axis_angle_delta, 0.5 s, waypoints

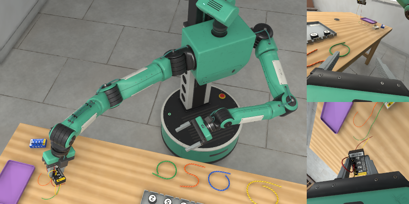R 463 -934 199, 10 -38 -92, -24 88 -40, 39. L 457 -377 82, -1 -95 -31, -100 0 1, 100. Camera 1147 -746 1402, -57 19 -80, 36 93 -3

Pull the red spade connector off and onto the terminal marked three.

right position: 0.0 0.0 0.0; rotation: 0.66 -0.70 0.27 0.1; gripper: 0.0
left position: 0.0 0.0 0.0
